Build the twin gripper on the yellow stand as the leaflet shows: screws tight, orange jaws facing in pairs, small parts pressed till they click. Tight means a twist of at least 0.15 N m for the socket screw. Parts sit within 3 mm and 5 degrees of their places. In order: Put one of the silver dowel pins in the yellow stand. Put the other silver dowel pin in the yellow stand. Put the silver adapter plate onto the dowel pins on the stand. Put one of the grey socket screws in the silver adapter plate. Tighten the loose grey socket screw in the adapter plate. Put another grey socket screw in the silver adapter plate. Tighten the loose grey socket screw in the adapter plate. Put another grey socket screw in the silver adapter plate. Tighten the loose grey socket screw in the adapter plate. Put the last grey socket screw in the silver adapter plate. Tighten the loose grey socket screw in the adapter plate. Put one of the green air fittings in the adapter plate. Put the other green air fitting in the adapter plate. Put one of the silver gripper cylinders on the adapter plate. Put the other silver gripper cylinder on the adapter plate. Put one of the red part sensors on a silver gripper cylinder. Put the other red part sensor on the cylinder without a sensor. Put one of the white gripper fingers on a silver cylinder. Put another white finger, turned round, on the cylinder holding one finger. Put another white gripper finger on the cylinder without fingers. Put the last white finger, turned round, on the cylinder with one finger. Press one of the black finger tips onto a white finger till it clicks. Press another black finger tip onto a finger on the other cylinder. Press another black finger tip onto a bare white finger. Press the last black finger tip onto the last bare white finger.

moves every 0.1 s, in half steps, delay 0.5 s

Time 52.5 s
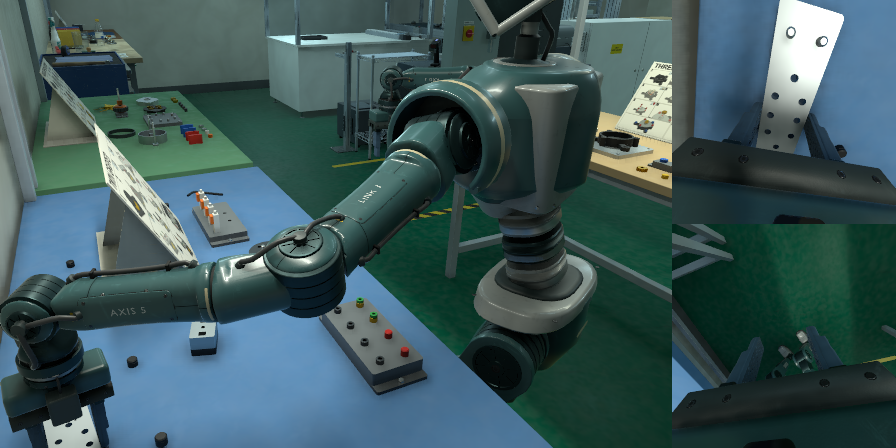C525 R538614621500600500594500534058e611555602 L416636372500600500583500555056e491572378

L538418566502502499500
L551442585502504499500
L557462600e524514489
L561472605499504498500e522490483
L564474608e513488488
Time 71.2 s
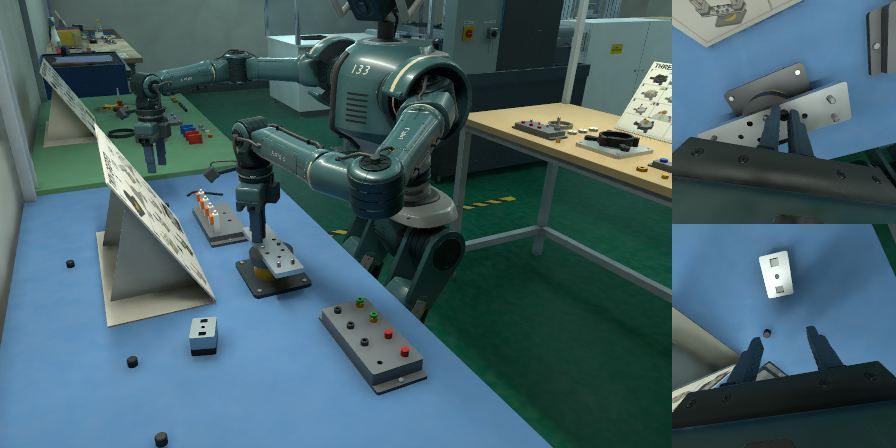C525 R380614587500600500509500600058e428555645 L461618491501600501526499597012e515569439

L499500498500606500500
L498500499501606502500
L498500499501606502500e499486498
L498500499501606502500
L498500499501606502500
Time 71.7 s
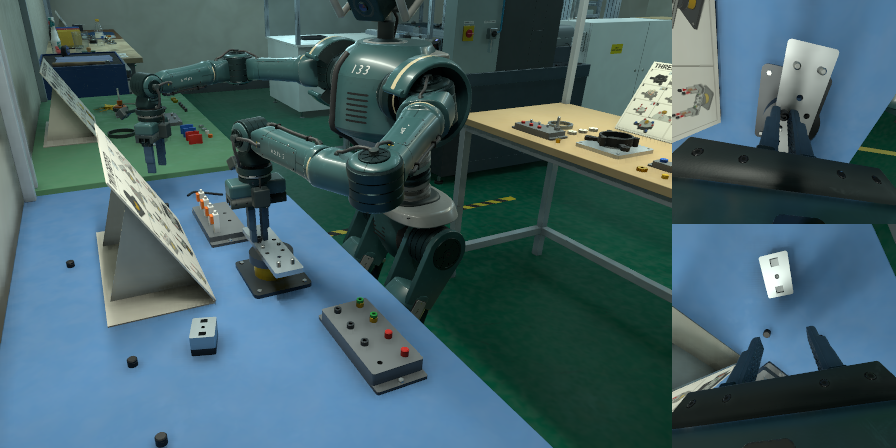C525 R380614587500600500509500600058e428555645 L461618491501600501596499529012e514567438

L498498499501606502500
L498498499501606502500
L498498499501606502500
L498498499501608502500
L498498499501606502500e499488498
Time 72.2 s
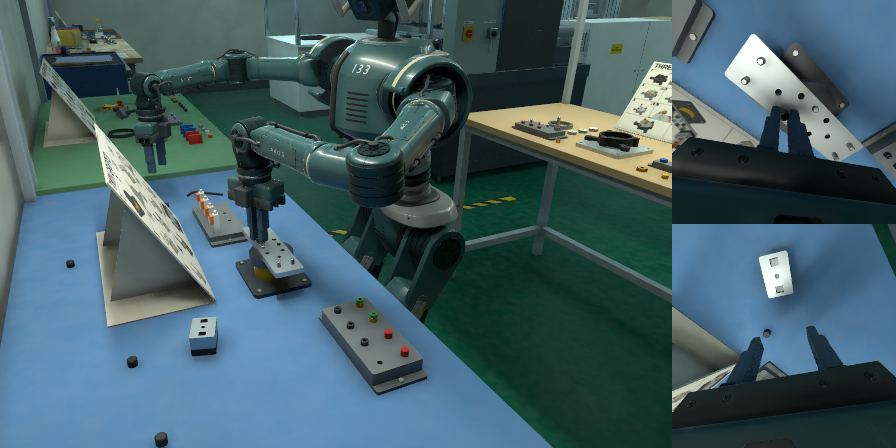C525 R380614587500600500509500600058e428555645 L461618491501600501577500436012e514564438

L498498499501598502500
L498498499501562502500
hold
hold
hold
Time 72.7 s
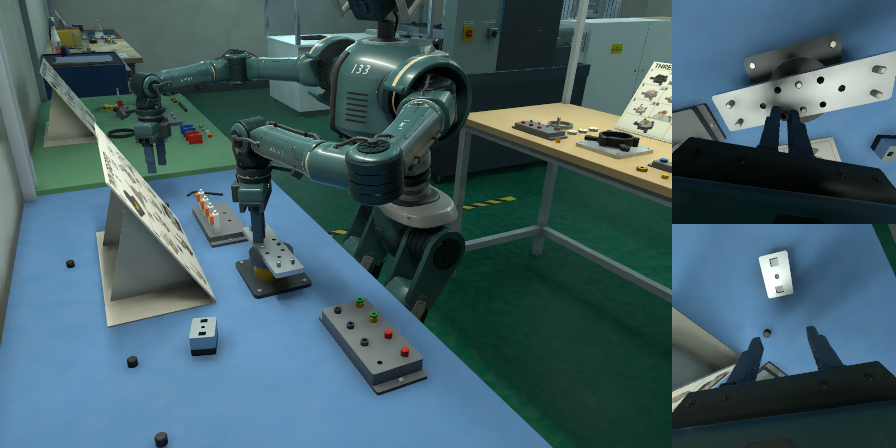C525 R380614587500600500509500600058e428555645 L461618491501600501486501401012e514563438

L498498499500500500514
L498498499500500500505
hold
L501500502
L501500502500476500500
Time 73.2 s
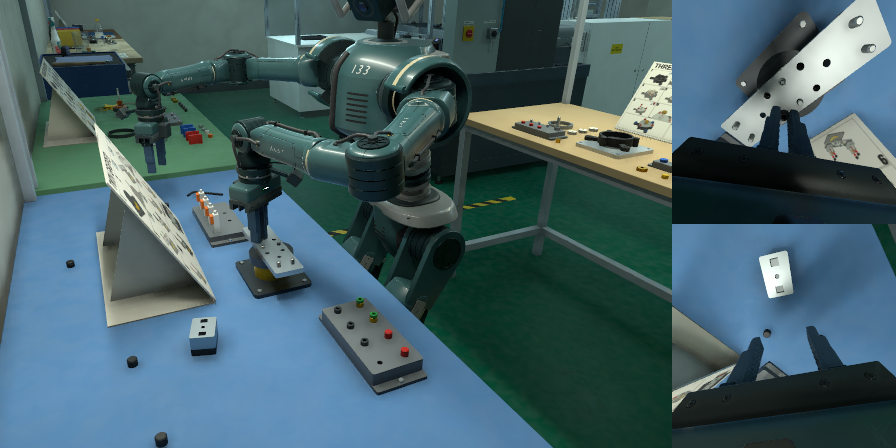C525 R380613587500600500509500600058e428555645 L461618491501600501451502413012e514562438

L500500500500434500500
L500500500498402501500
L500502500498394501500
L500500500500394500500e502502499
L500500500500394500500
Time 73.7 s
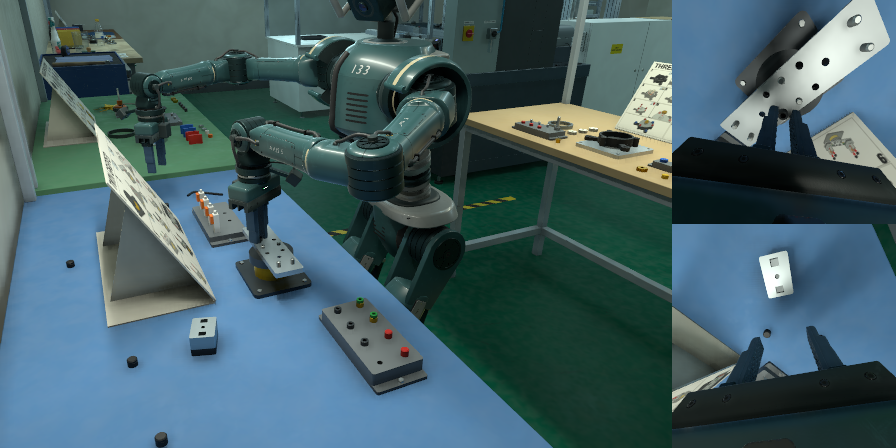C525 R380614587500600500509500600058e428555645 L461618491501600501453501412017e514562438

L500500500499394498500
L501500502499394498500
L500500500500392500500
L500500500500394500500e502502499
L502500499500392500500
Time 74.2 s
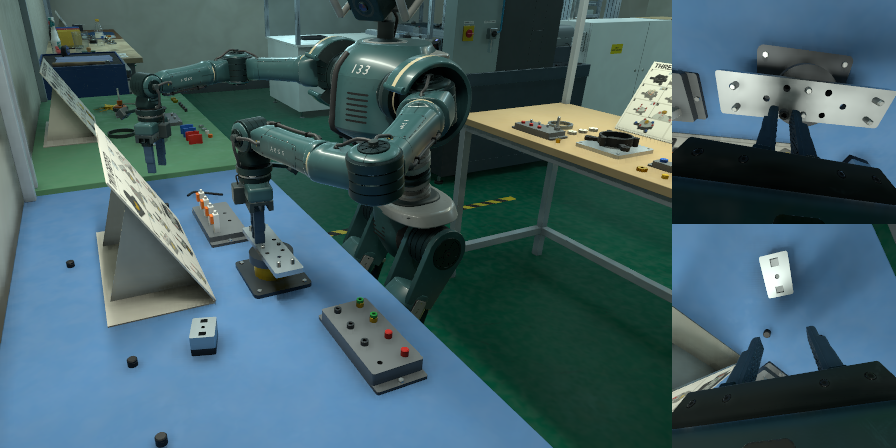C525 R380613587500600500509500600058e428555645 L461618491500600501541501409017e514563438

L500500500500394500500
L500500500499394498500
L500500500499394498500
L500500500500394500500e502504499
L500500500500392500500
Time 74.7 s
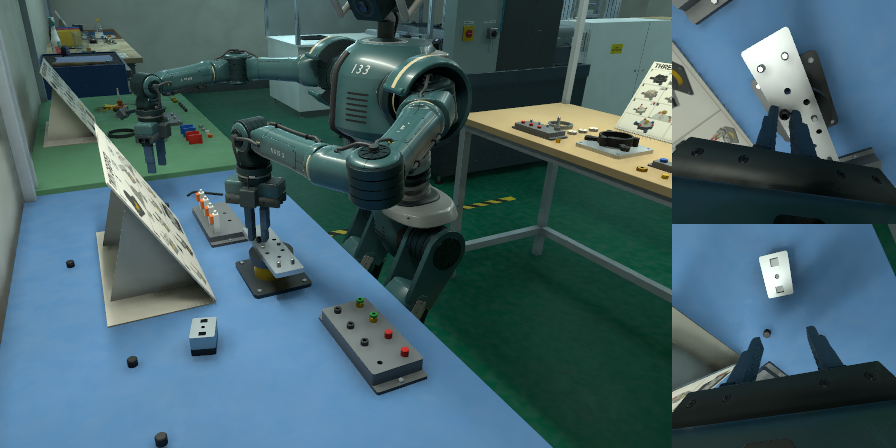C525 R380614587500600500509500600058e428555645 L461618491501600501599500486017e514565438

L500500500499392498500
L500500500499394498500
L500502500500396500500
L500500500500394500500e501506502
L500500500499394498500
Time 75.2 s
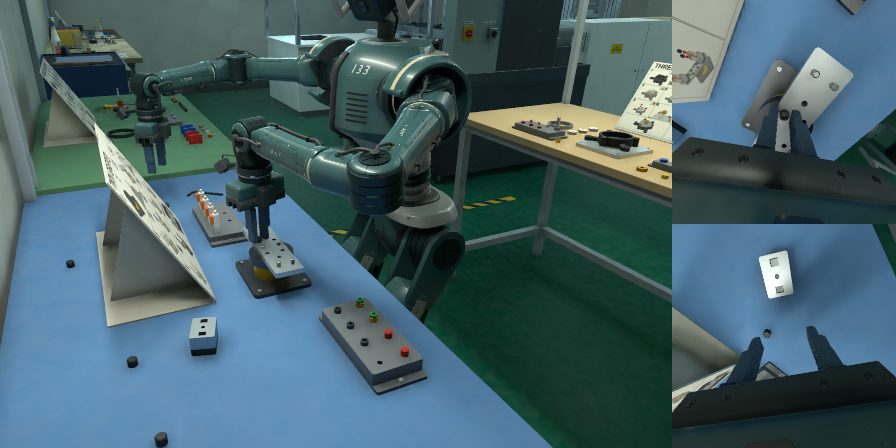C525 R380614587500600500509500600058e428555645 L461618491500600501565499576017e515567438

L500500500500392500500
L500500500498394501500
L500500500499392498500e500502500
L500500500500394500500
L500500500500394500500
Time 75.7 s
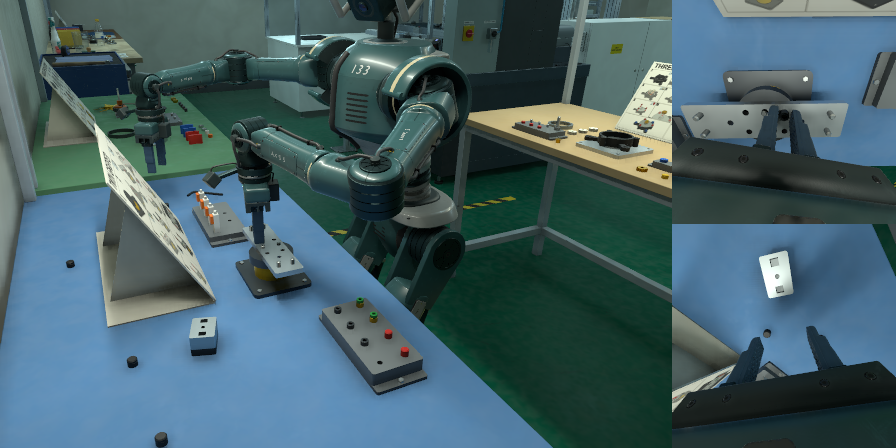C525 R380613587500600500509500600058e428555645 L461618491501600501481499598017e515570439

L500500500500418500500
L500500500500460500500
hold
hold
L500500500500500500483
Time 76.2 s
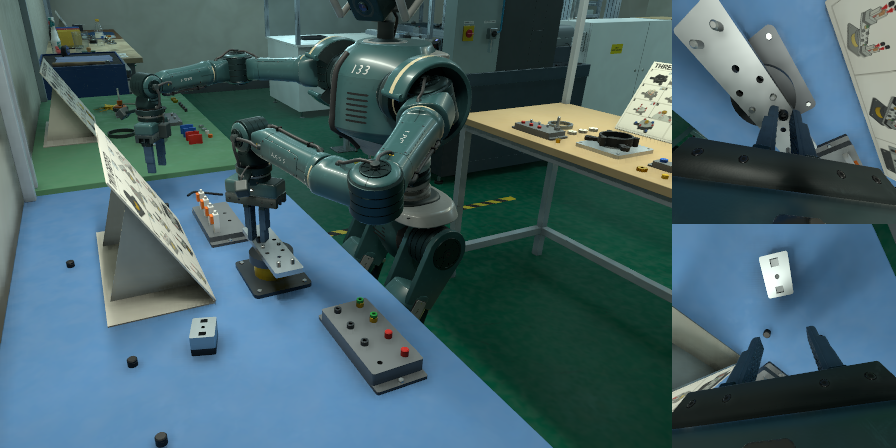C525 R380614587500600500509500600058e428555645 L461618491501600501406500535017e515572439

hold
hold
hold
L499500498500524500500
L499500498500568500500
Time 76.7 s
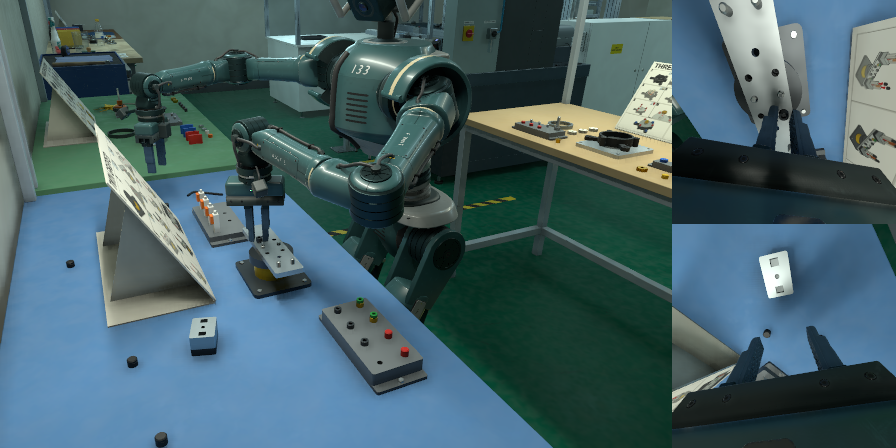C525 R380614587500600500509500600058e428555645 L461618491500600501400500499017e515573440

L499500498500598500500
L498500501500606500500
L498500501501606502500
L498500501501608502500e499484496
L499500498501606502500
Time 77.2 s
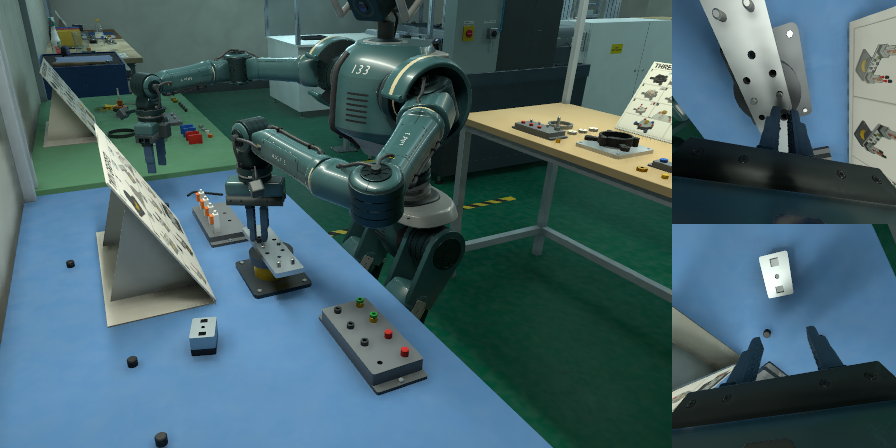C525 R380614587500600500509500600058e428555645 L461618491501600501400501506012e515573440

L499500498500606500500
L499500498500608500500
L498500499500606500500
L498500499501606502500
L498500499501608502500e498486499
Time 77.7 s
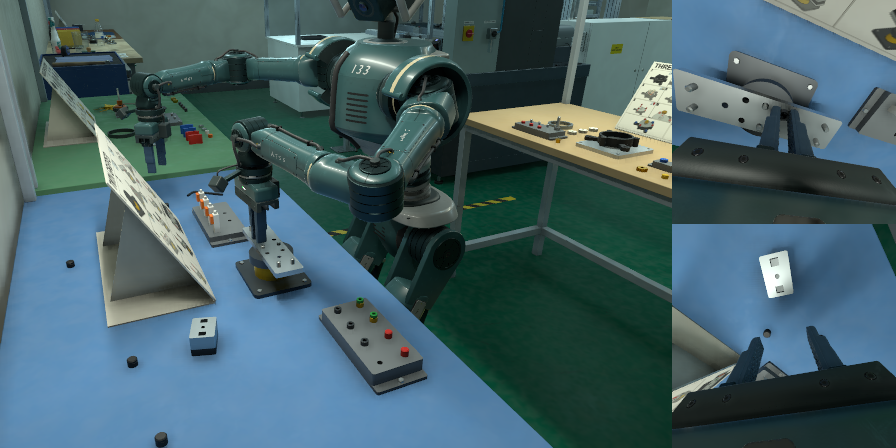C525 R380613587500600500509500600058e428555645 L461618491501600501457499591012e515570439

L498500499501606502500
L499498498500608500500
L498498499501608502500
L498498499501606502500
L498498499501606502500
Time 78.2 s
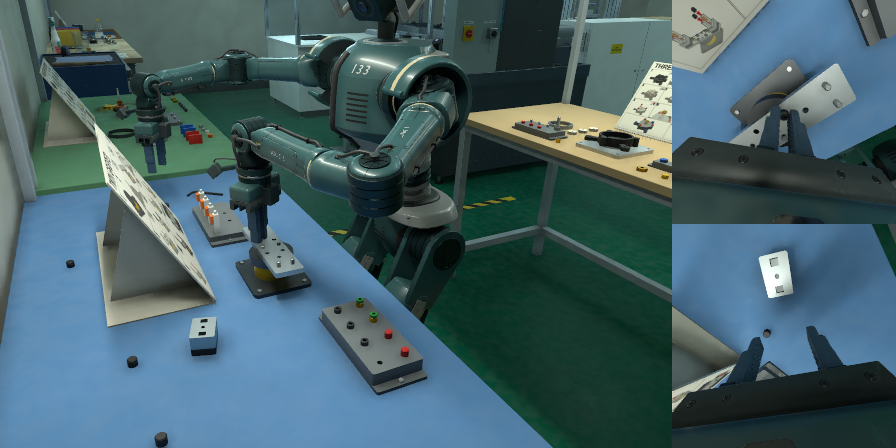C525 R380613587500600500509500600058e428555645 L461618491501600501554499584012e515568439

L498498499499608502500e498486499
L498498499499606502500
L498498499501606502500
L498498499501608502500
L498498499501608502500
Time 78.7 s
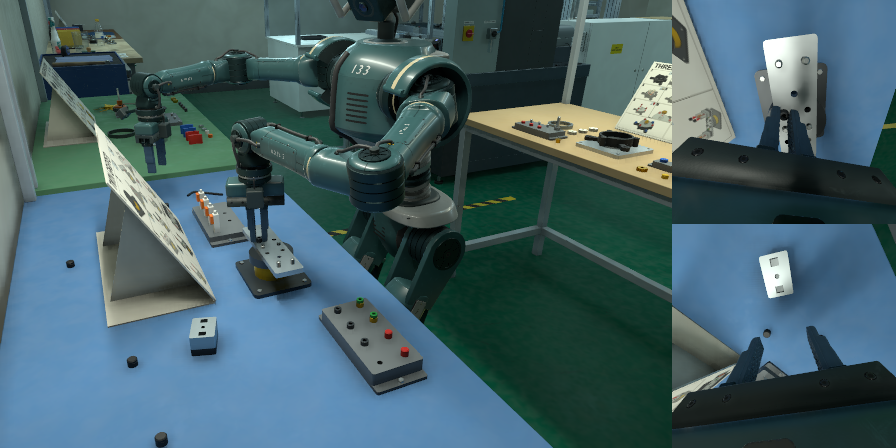C525 R380613587500600500509500600058e428555645 L461618491501600502600499498012e515566438

L498498499501606502500
L498498499501606502500
L498498499501608502500e499486498
L498498499501608502500
L498498499501582502500
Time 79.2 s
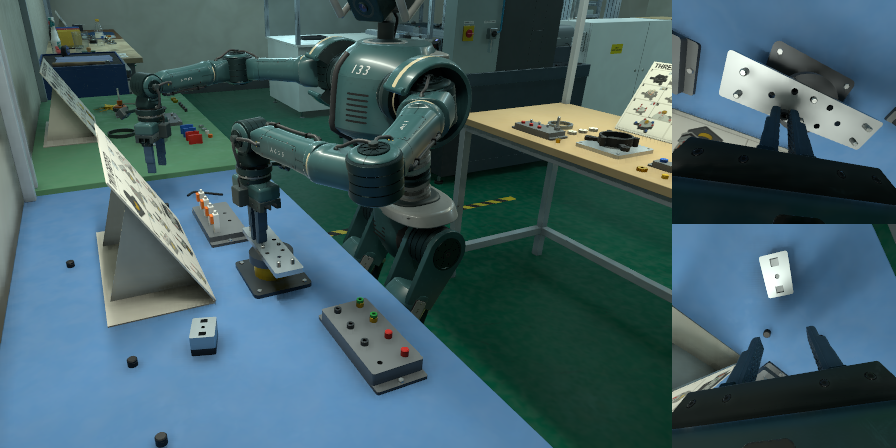C525 R380613587500600500509500600058e428555645 L461618491501600501551500414012e514564438

L498498499501540502500
hold
hold
L498498499498498501514
L498498499498498501505
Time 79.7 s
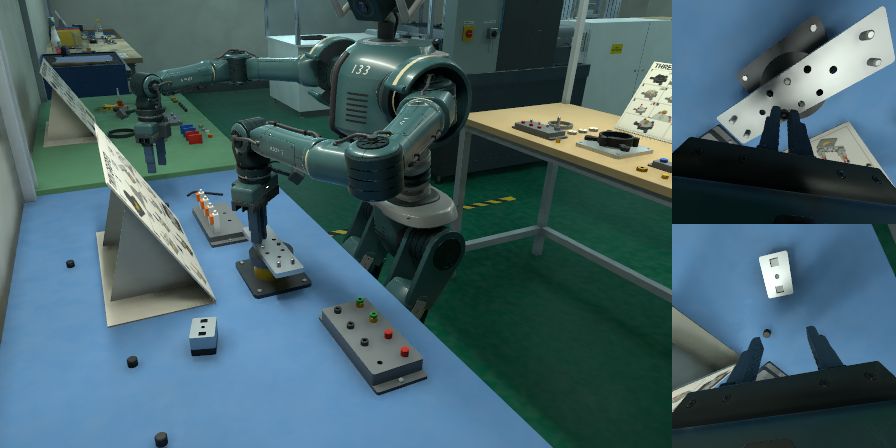C525 R380613587500600500509500600058e428555645 L461618491501600501457502410012e514562438

L500498500500500500500
hold
L501500502500492500500
L500500500500454500500
L500500500500416500500
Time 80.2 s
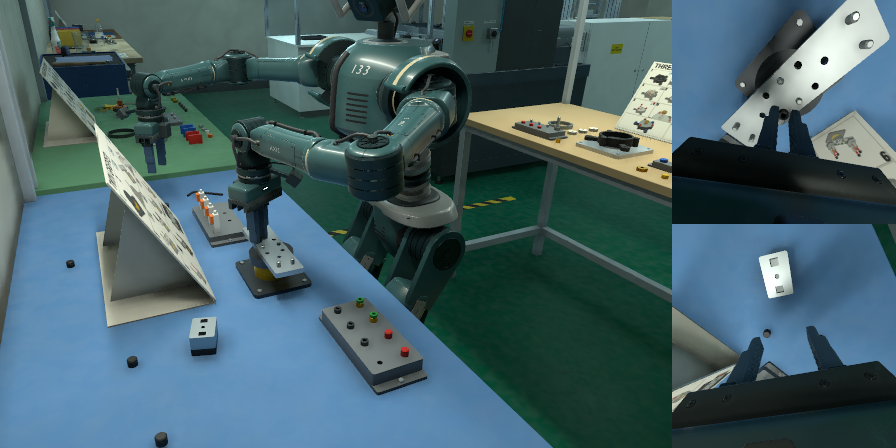C525 R380614587500600500509500600058e428555645 L461618491501600501448501415015e514562438

L500500500500398500500
L500502500500394500500e502504499
L500500500499394498500
L500500500499394498500
L500500500500394500500
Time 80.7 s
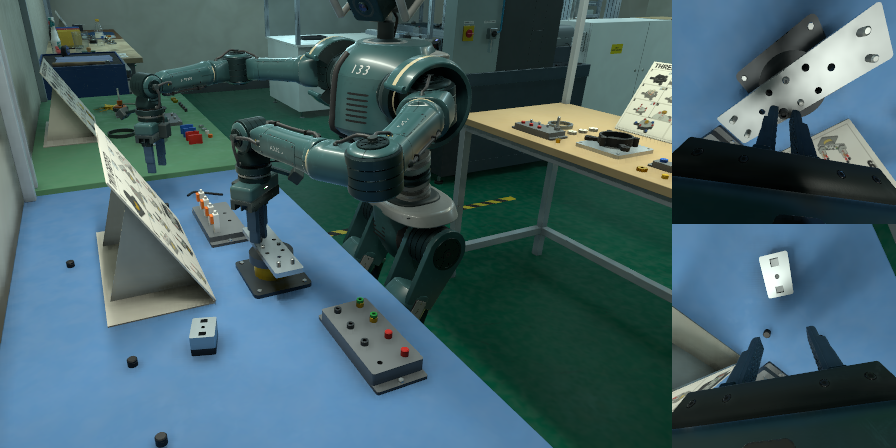C525 R380614587500600500509500600058e428555645 L461618491501600501469501405017e514562438

L500500500498394501500
L500500500499394498500e500502500
L501500502500394500500
L500500500500392500500
L500500500499392498500
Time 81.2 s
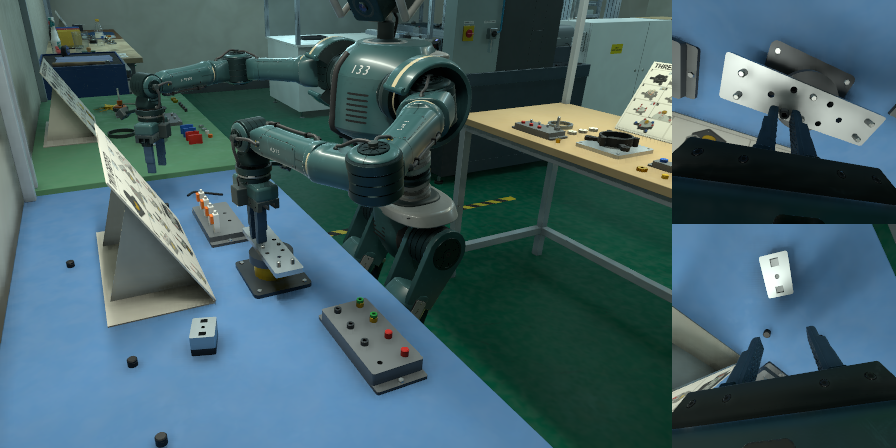C525 R380614587500600500509500600058e428555645 L461618491501600501563500423017e514564438

L500500500499394498500
L500500500500394500500e499504502
L500500500500394500500
L500500500500392500500
L500500500499392498500
